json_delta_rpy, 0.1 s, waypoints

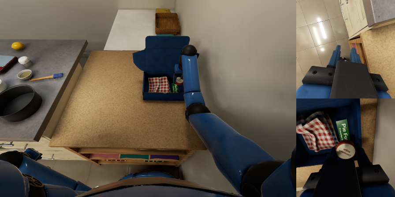R 681 -238 127, 7 1 -100, -6 -100 -1, 54. L 240 504 107, 21 38 -90, 87 -50 0, 31. Base. Head -3 54. Camera 103 -11 752, 58 -2 -81, -5 -100 0

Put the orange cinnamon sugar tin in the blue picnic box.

{"right": {"position": {"x": 0.4, "y": 4.6, "z": 2.1}, "rotation": {"roll": -0.4, "pitch": 0.0, "yaw": 0.0}, "grip": 0.54}, "left": {"position": {"x": -0.2, "y": 4.0, "z": -2.5}, "rotation": {"roll": -0.7, "pitch": 0.0, "yaw": -0.9}}, "head": {"pan": -0.1, "tilt": -0.4}}
